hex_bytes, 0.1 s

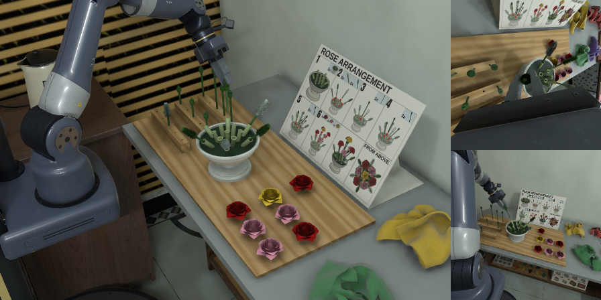R -46 800 1452, 40 82 -40, 48 -56 -67, 21. Base. Camera 1841, -4 58 81, 100 6 0

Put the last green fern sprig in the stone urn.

7F47F7815800800800FFF800800800
